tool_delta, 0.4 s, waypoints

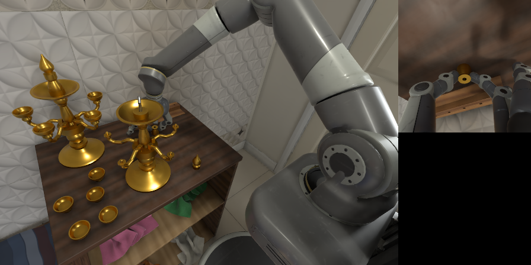R -149 535 670, -8 98 20, -99 -5 -15, 20, tips 0 -23 175, 30 105 172, 0 20 177, -30 100 174. Base. Camera 571, 5 63 77, 100 -8 0

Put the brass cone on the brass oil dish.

R496501478500500500485t500509496i500498501m500486494r500497502 B501500500
